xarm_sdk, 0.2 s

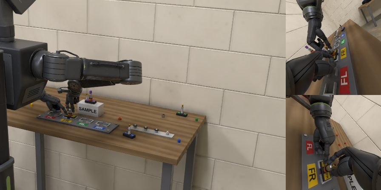R 403 -59 915, 0 -1 -100, 74 67 0, 2, tips 2 30 105, 23 50 106, 5 38 59, -8 34 52, -18 34 47. L 390 16 877, 9 -20 -97, -41 88 -22, 0, tips 27 -65 79, 24 -93 102, 5 -34 54, -9 -32 49, -19 -31 46. Base. Camera -1048 -973 1567, 89 33 -31, 37 -93 5
right.set_servo_cartesian([402.7, -58.7, 915.2, -179.9, 0.3, 132.2])
right.set_gripper_position(16)
right.move_thumb(1.8, 29.6, 105.0)
right.move_index(23.4, 49.6, 105.6)
right.move_middle(5.3, 37.7, 58.6)
right.move_ring(-8.4, 34.5, 52.0)
right.move_little(-17.7, 33.7, 47.4)
left.set_servo_cartesian([389.7, 15.8, 876.7, -167.1, -0.2, -154.8])
left.set_gripper_position(0)
left.move_thumb(27.3, -65.2, 79.5)
left.move_index(24.3, -92.5, 102.1)
left.move_middle(4.7, -33.9, 54.0)
left.move_ring(-8.6, -31.6, 49.2)
left.move_little(-18.7, -31.2, 45.5)
base.move(0.0, 0.0, 0.0)

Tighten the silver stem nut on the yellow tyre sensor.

right.set_servo_cartesian([402.9, -58.8, 915.1, -179.9, 0.3, 132.2])
right.set_gripper_position(0)
right.move_thumb(11.6, 42.2, 103.0)
right.move_index(18.2, 37.1, 101.5)
right.move_middle(5.3, 37.6, 57.8)
right.move_ring(-8.5, 34.5, 51.4)
right.move_little(-17.6, 33.7, 47.1)
left.set_servo_cartesian([389.9, 16.6, 873.3, -168.0, -0.1, -154.8])
left.move_thumb(27.2, -65.1, 79.4)
left.move_index(24.1, -86.5, 104.1)
left.move_middle(4.7, -33.3, 54.0)
left.move_ring(-8.7, -31.6, 49.2)
left.move_little(-18.5, -31.3, 45.4)
base.move(0.1, -0.1, 0.0)
